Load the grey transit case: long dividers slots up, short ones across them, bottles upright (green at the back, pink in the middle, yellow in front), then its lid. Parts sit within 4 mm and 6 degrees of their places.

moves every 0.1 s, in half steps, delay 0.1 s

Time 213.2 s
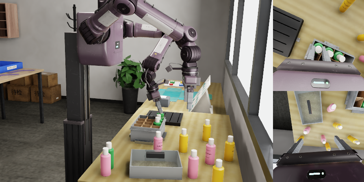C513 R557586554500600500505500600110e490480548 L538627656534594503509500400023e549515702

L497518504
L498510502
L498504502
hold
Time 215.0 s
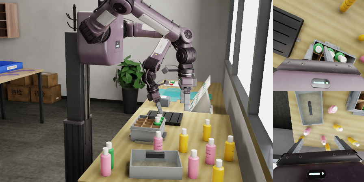C513 R553588553503600500502500600110e486479545 L538625657534594503509500400035e549516702

R412534491500488486460 L533430544500500500500e498442579
R414532493501486484460 L547442565e491444600
R412534495501486484464 L553462580e480458612
R416534495500488486500 L548476584e472494625
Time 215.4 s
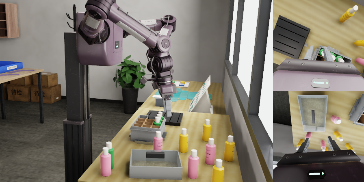C513 R534597551515599501492500600057e467485533 L547611668534594502509499400035e549503718

R436526497502490490500 L533486567e471520607
R456516496501494492500 L518494548500500500500e475522571
R465514494499496494500 L514498537e477514553
R468512496501496496500e452536498 L514498535e475506548
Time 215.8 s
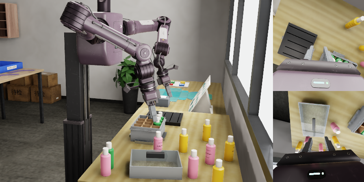C513 R521602550523597503486500599043e444497527 L554608681534594502509499400035e542504741

R465512500501494496500e471496503 L512496535e474508544
R458516499499492494500e486442512 L512498549e465518561
R438522497502490490500e496410522 L512500571e443522579
R423526497504490489500e496418526 L511500585e424526588
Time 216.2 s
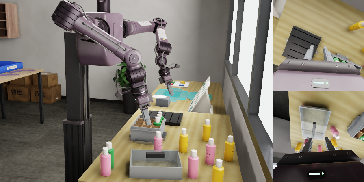C513 R513606549527596505480500598043e437496528 L557608691534594502509499400035e536506753

R416530495504490487500e494444521 L505498596
R410534492505488485500e498466514 L499498599
R410536490505486485500 L491498596e384522573
R411538488505488485500 L486500591
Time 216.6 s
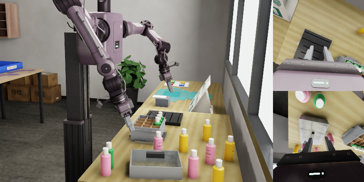C513 R495613548536593511471500596043e436481533 L558608712534594502509499400035e515511773

R414534491505488485500 L488500569
R422530492504488487500 L492498543
R444524496504492490500 L496500522
R464516498503494494500
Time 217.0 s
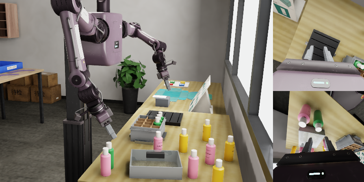C513 R477621546544588518462500593043e435484532 L556608725534594502509499400035e495514782

R482508499
hold
hold
hold
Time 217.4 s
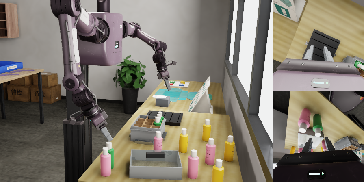C513 R474622545545587520460500592043e435486531 L556608725534594502509499400035e494514782

L496498501
R498498502
hold
R500498502
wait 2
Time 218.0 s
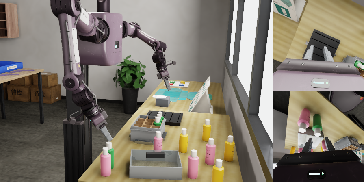C513 R474622546545587520461500592043e435486531 L556608725534594502509499400035e494514782

hold
R502512500498500498500
R506524501
R504532501
R500534500500500500477
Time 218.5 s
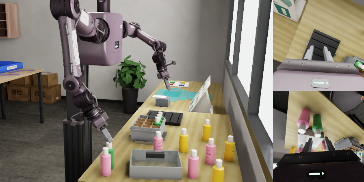C513 R475625546546587519461500592043e434489530 L556608725534594502509499400035e494514782

R498526500
R496518499
R498510502
hold
